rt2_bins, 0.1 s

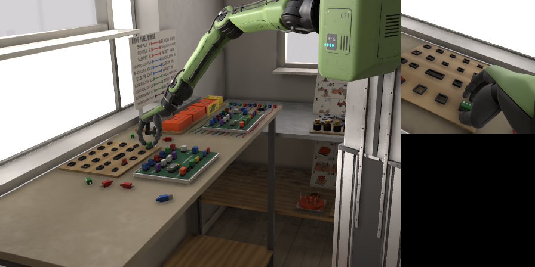R 342 -636 33, 27 20 -94, 56 -83 -2, 27, tips 15 26 124, 24 68 125, 7 68 125, -10 40 66. Base. Camera 1061 755 545, -54 -79 -30, -82 57 -4

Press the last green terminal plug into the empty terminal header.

0 128 128 128 128 128 128 182 128 128 128 128 128 128 128 128 128 128 128 128 128 128 128
